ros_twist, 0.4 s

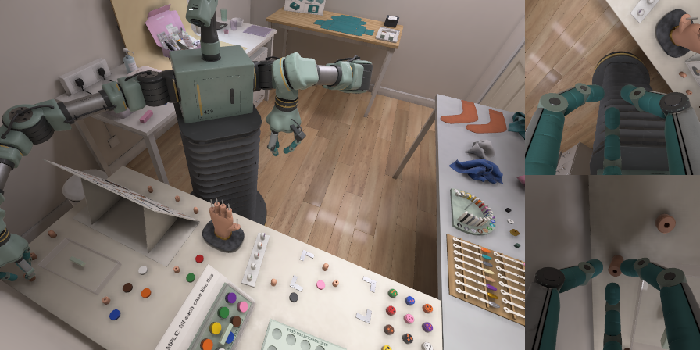R 436 -690 49, 13 -11 -99, -32 94 -15, 24, tips 0 -21 147, 17 9 146, -17 10 146. L 425 108 322, 0 0 -100, 55 -83 0, 23, tips 0 20 146, 17 -10 146, -17 -10 146. Base. Camera 956 -174 844, -62 27 -73, 35 94 6

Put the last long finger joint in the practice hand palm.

right_twist: {linear: {x: 0.001, y: 0.000, z: -0.029}, angular: {x: 0.00, y: 0.00, z: 0.00}}
right_gripper: {position: 0.025}
right_thumb: {thumb_x: 0.000, thumb_y: 0.000, thumb_z: 0.000}
right_index: {index_x: 0.000, index_y: 0.000, index_z: 0.000}
right_middle: {middle_x: 0.000, middle_y: 0.000, middle_z: 0.000}
left_twist: {linear: {x: 0.000, y: 0.000, z: 0.000}, angular: {x: 0.00, y: 0.00, z: 0.00}}
left_gripper: {position: 0.023}
left_thumb: {thumb_x: 0.000, thumb_y: 0.000, thumb_z: 0.000}
left_index: {index_x: 0.000, index_y: 0.000, index_z: 0.000}
left_middle: {middle_x: 0.000, middle_y: 0.000, middle_z: 0.000}
cmd_vel: {linear: {x: 0.000, y: 0.000}, angular: {z: 0.000}}
